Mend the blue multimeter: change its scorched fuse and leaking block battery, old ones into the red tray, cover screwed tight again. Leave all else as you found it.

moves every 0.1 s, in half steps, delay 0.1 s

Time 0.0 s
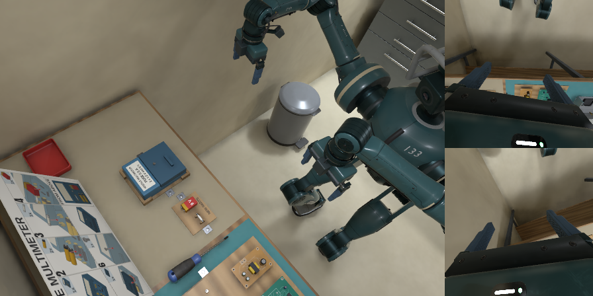C559 R539699443500600499547499412110e597660489 L584698344500600500547500412110e644656300

hold
R500496500 L500496500
R500484500e500484500 L500484500e500484500
R500468500e500468500 L500468500e500468500
R500454500e500456500 L500456500e500456500
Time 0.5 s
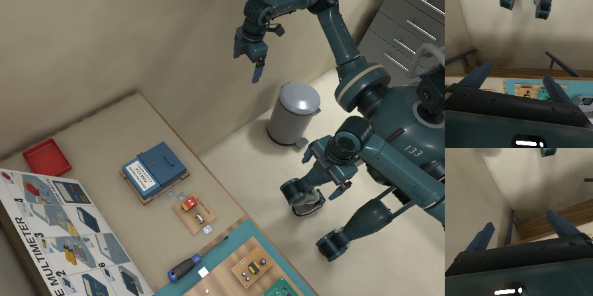C559 R539695443500600499547499412110e597657489 L584695345500600500547500412110e644653300

R500446500e502452498 L500446500e500452502
R500448500e502452498 L500446500e500452502
R500454500e500456500 L500454500e500456500
R500456500e500456500 L500456500e500456500
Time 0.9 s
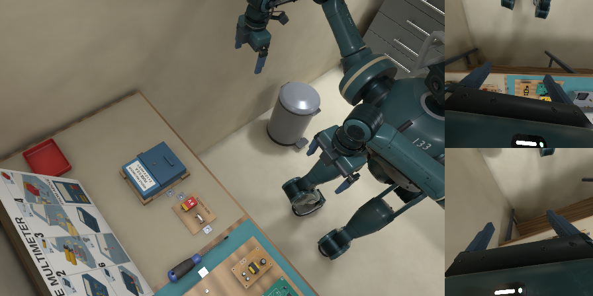C559 R539684443500600499547499412110e597647488 L584683344500600500547500412110e644643300

R500456500e500456500 L500456500e500456500
R500458500e500456500 L500458500e500456500
R500458500e500456500 L500458500e500456500
R500460500e500458500 L500460500e500458500
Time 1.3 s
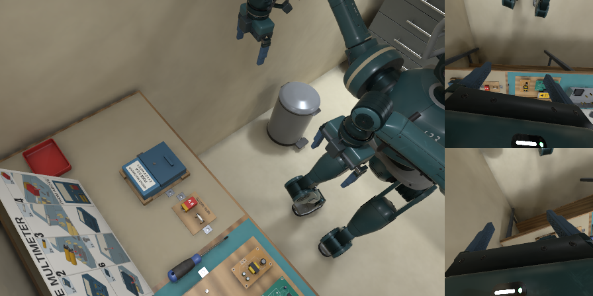C559 R539676443500600499547499412110e597637488 L584675344500600500547500412110e644634300

R500464500e500462502 L500464500e500460498
R500478500e499472504 L500478500e499470496
hold
hold
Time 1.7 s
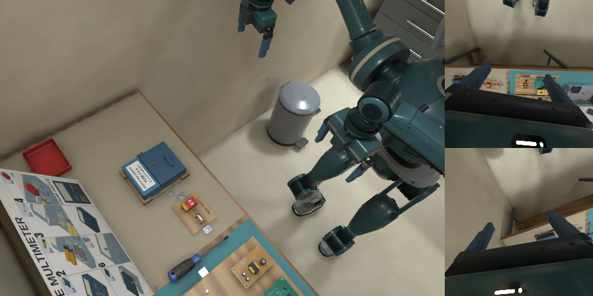C559 R539671443500600499547499412110e596632489 L584670345500600500547500412110e644627300

hold
hold
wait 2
R500500502500502500500
R503500506498506500500 L500500500
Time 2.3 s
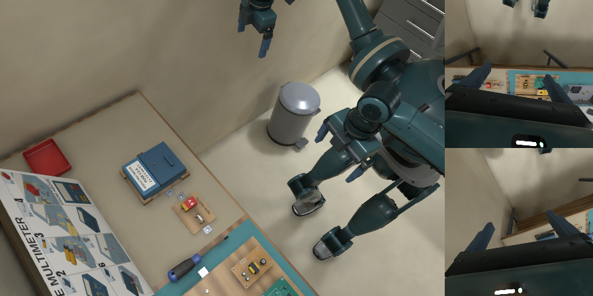C559 R539671443500600499547499412110e597632489 L584670344500600500547500412110e644628300

R504500510494512501500
R504502514492516501500
R505504517492522499500e515510520
R507506519490526500500e520510521
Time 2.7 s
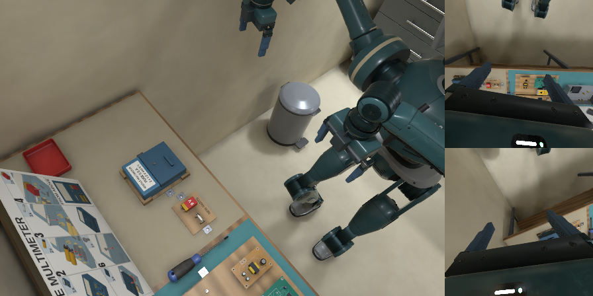C559 R540671446499600495539496408110e599634492 L584670344500600500547500412110e644628300

R509506519488530498500e520516525
R509510519483534497500e521526531
R509514519481536495500e519530531
R510516515481538495500
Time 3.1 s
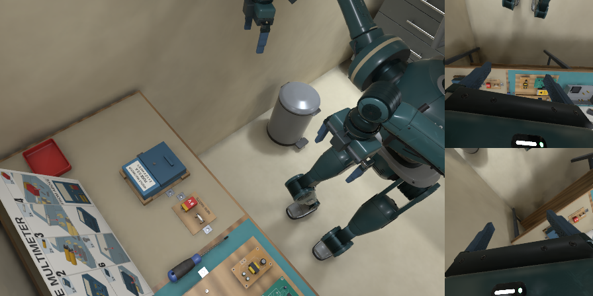C559 R542674450499599483514483402110e603639498 L584670344500600500547500412110e644628300

R513518508478540491500
R512520500476540490500
R513524492475540486500
R514522484475540484500
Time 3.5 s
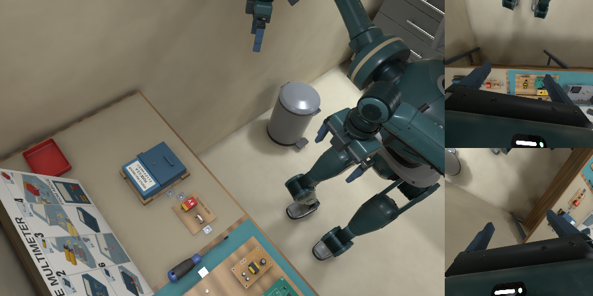C559 R544677450499595469488469406110e605650505 L584670345500600500547500412110e644628300

R514522472475538480500
R514520461474536478500e496552513
R515518453474532476500e487558508
R515512443476528473500e476564502
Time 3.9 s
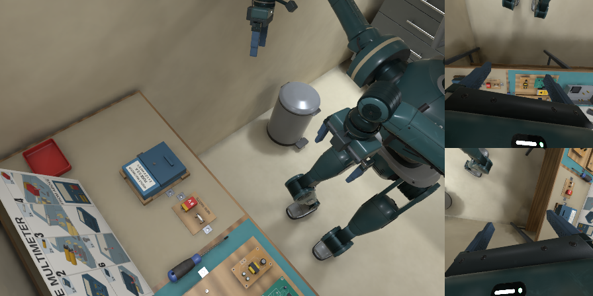C559 R547682442502586450455456422110e605661508 L584670344500600500547500412110e644628300

R518508434477526471500e469558495
R521502428481522471500e468548489
R524496423483520470500e465538483
R528490421485516470500e462534480
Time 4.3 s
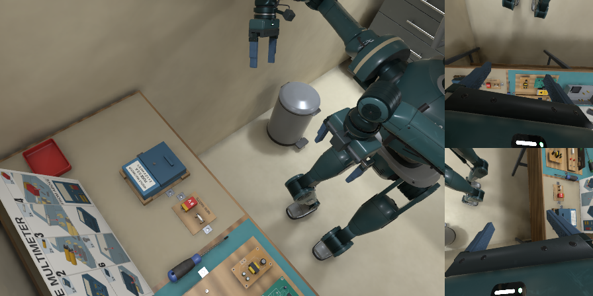C559 R552683427510577437434458437110e598671506 L584670344500600500547500412110e644628300

R532484420489512471500e459526474 Le502498500
R536482421494510473500e457516472
R543476416496510472500e452510467
R546476420500508474500e456502464 Le500498502
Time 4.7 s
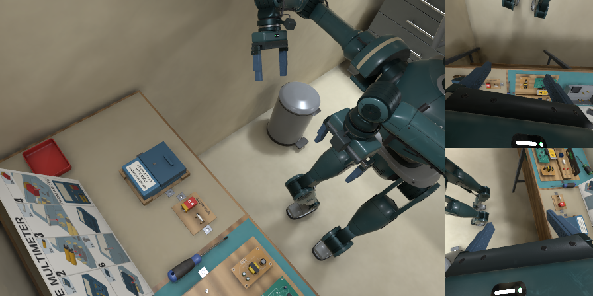C559 R558680412519572433424468444110e589676500 L584670345500600500547500412110e644627300

R544480434502506477500e460496468
R546478442505506481500e467488469 Le500498502
R544482448507506483500e471484470
R543482455508506485500e475480472
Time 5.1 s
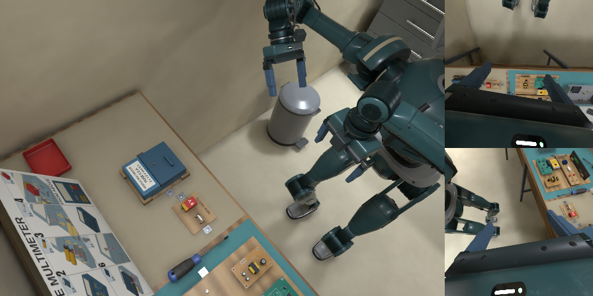C559 R567675399527570434417482447110e582674493 L584670344500600500547500412110e644627300

R540486459510504486500e475478472
R537488466510504488500e480476475
R534490472509504491500e485480480
R529492479507504493500e489480483
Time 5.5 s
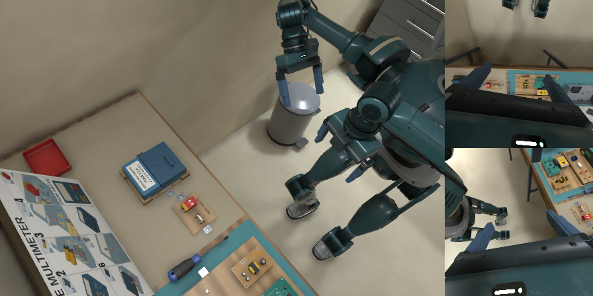C559 R577672390531573439414495450110e577669488 L584670344500600500547500412110e644627300

R523496482507504495500e492482489
R518496487508504497500
R513498492506504497500
R507500495
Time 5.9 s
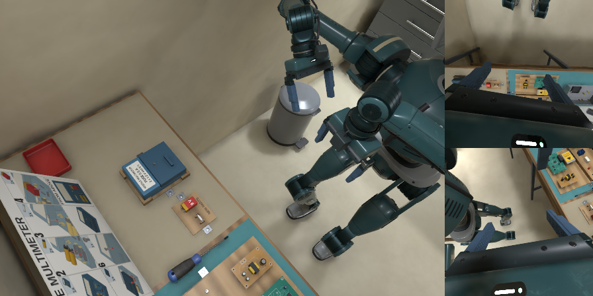C559 R580671387531575441412499452110e576666485 L584670344500600500547500412110e644627300

R504500497
hold
hold
R500500500500500500489
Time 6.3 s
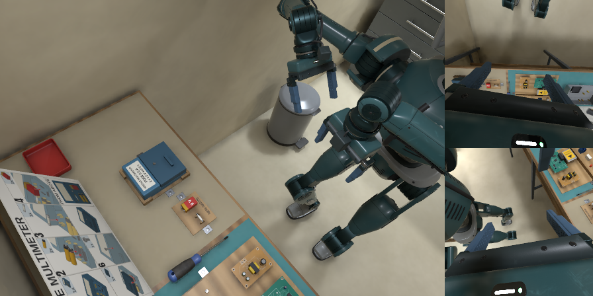C559 R581671387532575442412500452110e575666485 L584670344500600500547500412110e644627300

hold
hold
hold
R500500500500500500484
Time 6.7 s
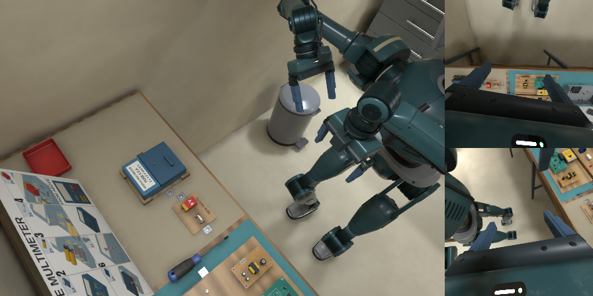C559 R581671387532575442412500452099e575666485 L584670344500600500547500412110e644627300

hold
hold
hold
R500500500500500500484
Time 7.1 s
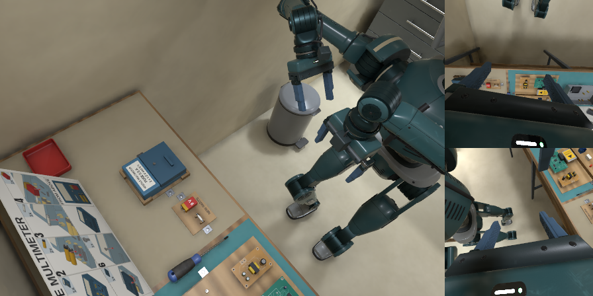C559 R581671387532575442412500452078e575666485 L584670344500600500547500412110e644627300

hold
hold
hold
R500500500500500500490
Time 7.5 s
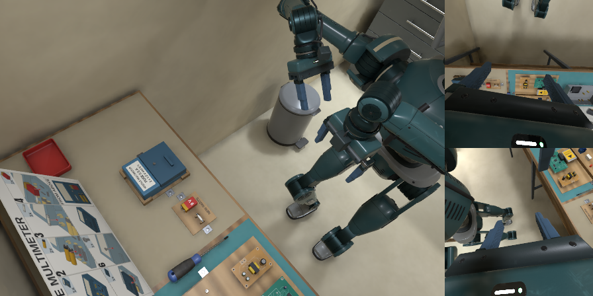C559 R581671387532575442412500452067e575666485 L584670344500600500547500412110e644627300

hold
hold
hold
R500500500500500500497
hold
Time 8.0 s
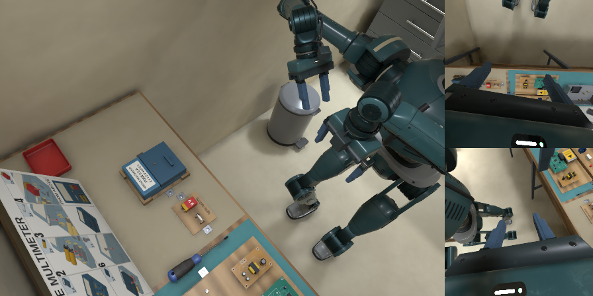C559 R581671387532575442412500452054e575666485 L584670344500600500547500412110e644627300

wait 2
B501500500
B507499499
B517497498
B528495497
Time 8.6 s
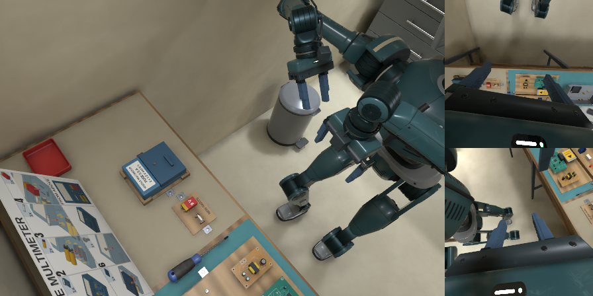C559 R579671386531575441412500453054e573666484 L582670344500600500547500412110e641627299

B538493495
B547491494
B554490493
B560489493
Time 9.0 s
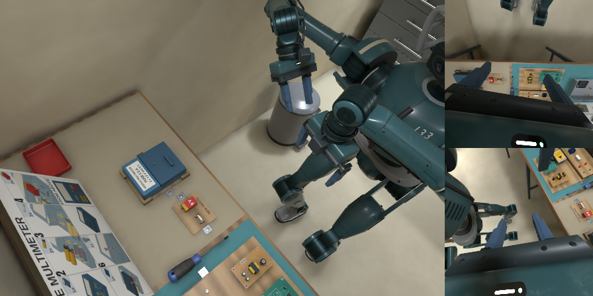C559 R561671382530575441411500454054e556666480 L563670340500600500546500411110e622627294

B564488492
B568487492
B569487491
B569487491
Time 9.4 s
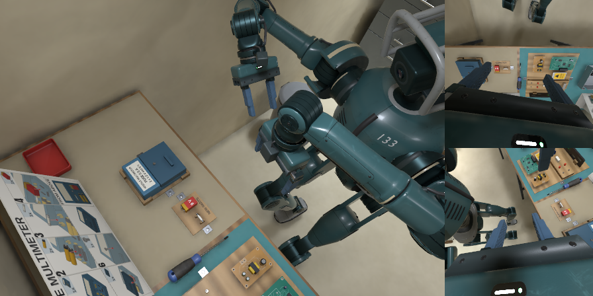C559 R533671376529575440410500456054e531666474 L534670334500600500544500410110e592627287

B568487492
B564488493
B559489493
B553490493
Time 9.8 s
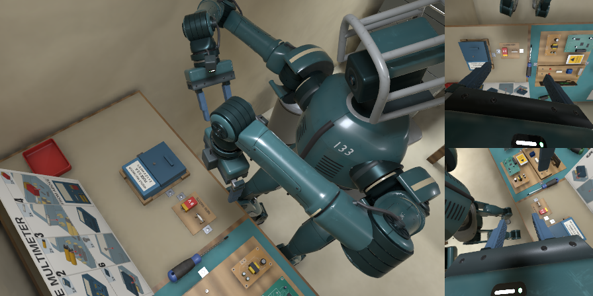C559 R506671371528575440409500458054e507666469 L506670329500600500542500409110e563627280

B547491494
B538493495
B528495496
B518497498
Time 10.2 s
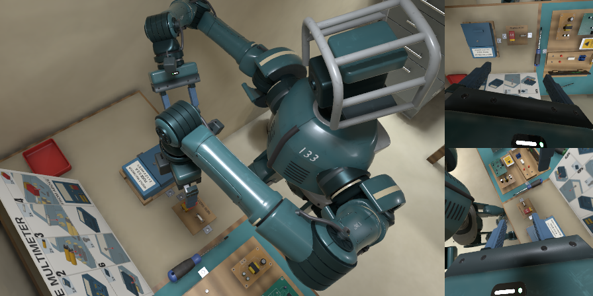C559 R491671368527575439409500460054e492666467 L490670326500600500540500408110e545627277

B508499499
hold
hold
hold
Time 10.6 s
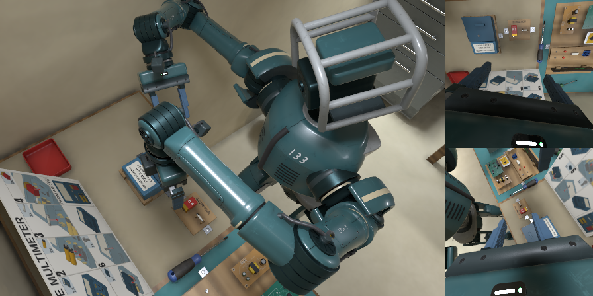C559 R488671368527575439408500460054e490666466 L488670326500600500540500408110e543627276

hold
L503514493500476500496
R500498502 L508526489500452500490
L513538482500430500500
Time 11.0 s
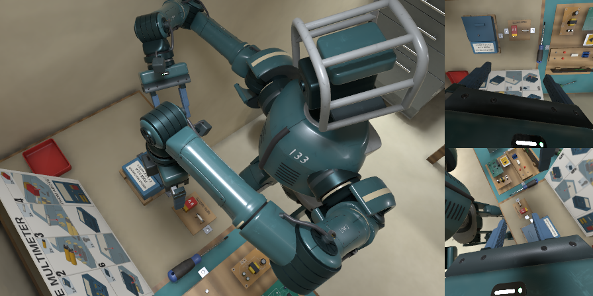C559 R488671368527575439408500460054e490666466 L488672325500600500550500413105e544627275

L515546479500418500493e523490482
L515548477500412500500e526488484
L515548477500410500494e522490486
L517550477500408500500e522492486
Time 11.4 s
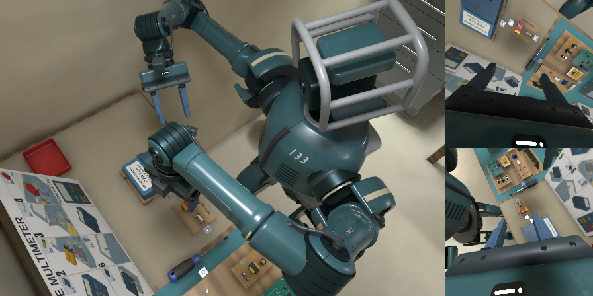C559 R488671368527575439408500460054e490666466 L491683320500600500593500463088e549625271

L517550477500410500494e521490491
L515548477500410500500e519488493
L515548477500410500494e518488497
L515548477500410500500e518488499
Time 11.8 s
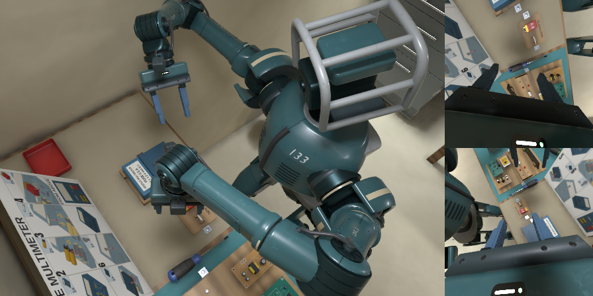C559 R488671368527575439408500460054e490666466 L495693315500600500596500527075e553623270

L515548477500410500493e516488501
L515548477500410500500e513486504
L517548477500410500494e508496497
L517548477500410500500e503512481
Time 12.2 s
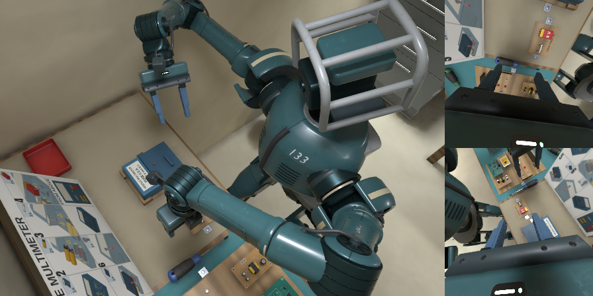C559 R488671368527575439408500460054e490666466 L497702311500600500566500575064e555621270

L514550475500410500494e499528466
L514550475500410500500e498534462
L515548477500412500494e498536464
L515548477500410500500e498536464
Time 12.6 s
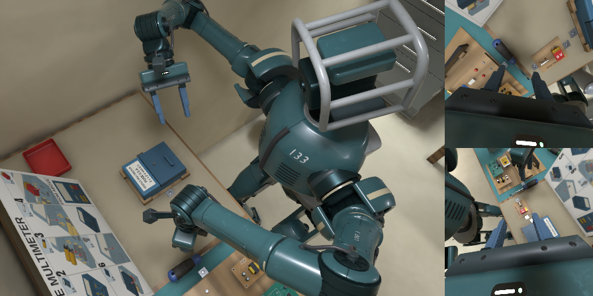C559 R488671368527575439408500460054e490666466 L501714305500600500500500600050e555627263

L515546477498414500497e499536468
L513540480498426500500e501536469
L510530486500442500500e501528478
L507518491500462500500e500512490
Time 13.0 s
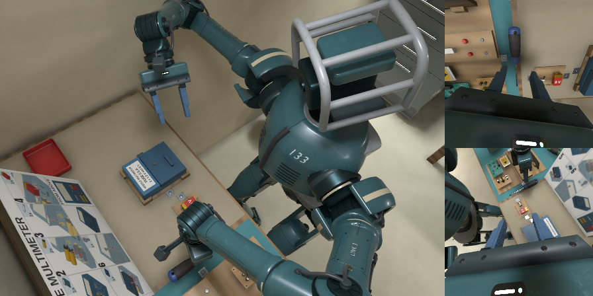C559 R488671368527575439408500460054e490666466 L504722301500600500449500586047e555634257

L503512495500480500500
L502506498500492500500
hold
hold
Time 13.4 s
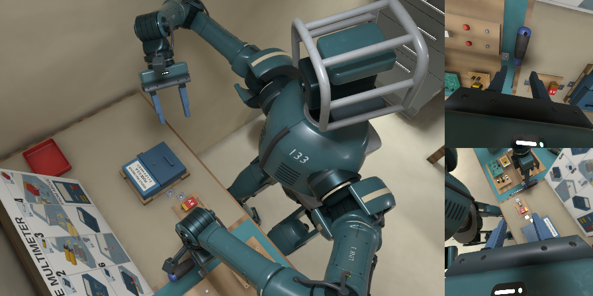C559 R488671368527575439408500460054e490666466 L504723301500600500441500581047e555635256

hold
hold
L500526500500500500497e490526489
L500556498e479546483
L501578496500498500500e475562480
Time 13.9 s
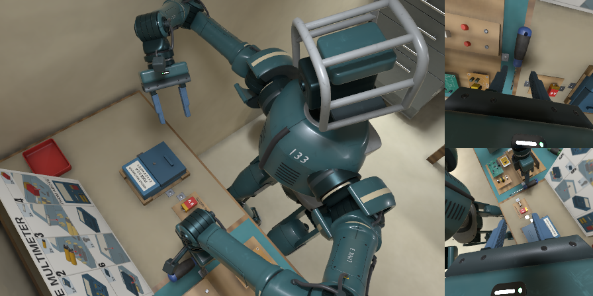C559 R488671368527575439408500460054e490666466 L504729301500600500441500581044e553640255

L501580496e475560486
L502566498e481546493
L500546500e487536494
L500526500e494530491
